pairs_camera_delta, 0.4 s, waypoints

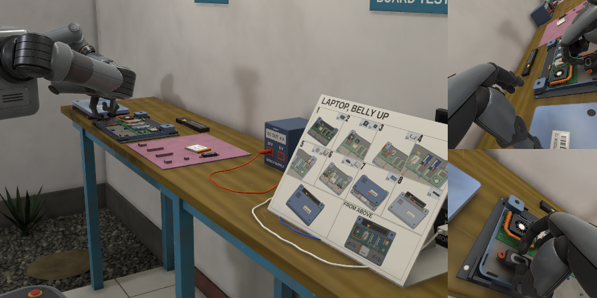R -430 -116 2092, 8 94 33, 94 -18 30, 6, tips 17 29 108, 25 59 109, 6 45 63, -13 42 57. L -467 -260 2255, 24 96 16, -87 14 48, 96, tips 17 13 122, 29 -106 123, 6 -107 125, -18 -107 121. Base. Camera 490, 0 -96 -27

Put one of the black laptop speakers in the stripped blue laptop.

R: position x=-1 y=+2 z=+1 rotation rx=-0.9 ry=+1.4 rz=+0.4 grip=-6 thumb thumb_x=+2 thumb_y=+8 thumb_z=-4 index index_x=-1 index_y=-7 index_z=-3 middle middle_x=+0 middle_y=+0 middle_z=+0 ring ring_x=+0 ring_y=+1 ring_z=+0 | L: position x=+0 y=+0 z=+0 | base forward=+0 left=+0 turn_left=+0.0
